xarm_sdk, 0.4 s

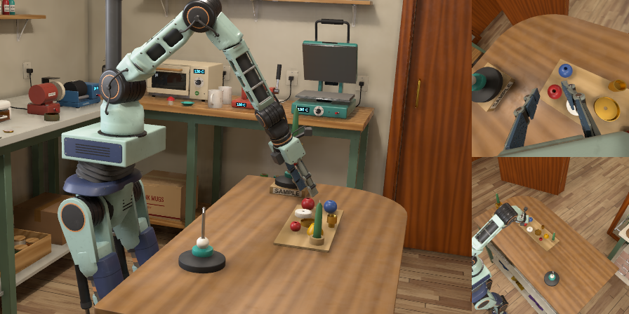R 576 180 83, 36 40 -85, 74 -67 0, 57. Base. Camera 978 -1677 624, -32 92 -24, 94 33 4
arm.set_servo_cartesian([576.1, 179.7, 82.7, -179.7, -32.3, 47.6])
arm.set_gripper_position(349)
base.move(0.0, 0.0, 0.0)

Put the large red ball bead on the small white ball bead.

arm.set_servo_cartesian([583.2, 178.8, 43.6, -179.6, -32.3, 47.6])
